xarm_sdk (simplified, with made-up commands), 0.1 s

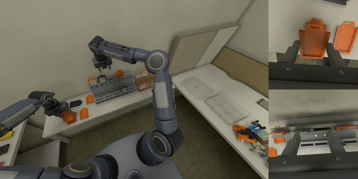R 616 -35 259, 35 0 -94, 2 -100 0, 57. L 474 319 72, 3 1 -100, 3 -100 -1, 60. Base. Camera 44 -28 684, 58 -24 -78, -39 -92 0
right.set_servo_cartesian([616.2, -34.6, 259.3, 179.8, -20.3, 1.0])
right.set_gripper_position(441)
left.set_servo_cartesian([474.3, 318.6, 72.1, -179.5, -1.9, 1.9])
left.set_gripper_position(460)
base.move(0.0, 0.0, 0.0)

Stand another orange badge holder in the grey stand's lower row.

right.set_servo_cartesian([613.8, -75.8, 258.6, 179.8, -20.2, 1.0])
left.set_servo_cartesian([473.0, 274.9, 79.0, -180.2, -11.5, 2.0])
left.set_gripper_position(415)
